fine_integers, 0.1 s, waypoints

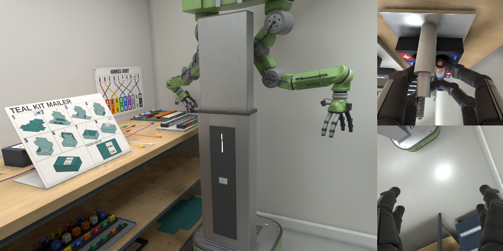R 40 -478 37, 0 0 -100, 89 -46 0, 126, tips 18 -74 147, 18 74 147, -18 74 147, -18 -74 147. L 353 479 58, 12 -68 -72, 98 18 0, 12, tips 19 13 145, 18 -14 145, -18 -5 145, -18 4 145. Base. Camera -1335 -569 370, 82 54 -22, 54 -84 -5
3990,-47808,3721,-26864,-16256,15,12610,1842,-7385,14667,1842,7367,14673,-1842,7367,14672,-1842,-7367,14672,35288,47933,5777,15888,19019,-6466,1150,1860,1331,14523,1842,-1420,14550,-1842,-505,14485,-1842,442,14490,0,0,0

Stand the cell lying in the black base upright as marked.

3967,-47831,3707,-26858,-16252,1,12610,1842,-7381,14668,1842,7362,14674,-1842,7362,14674,-1842,-7362,14674,35288,47933,7277,15812,19049,-6390,0,1858,-1520,12818,1842,2637,11828,-1842,3253,11524,-1842,-3316,11536,-2,-1,7
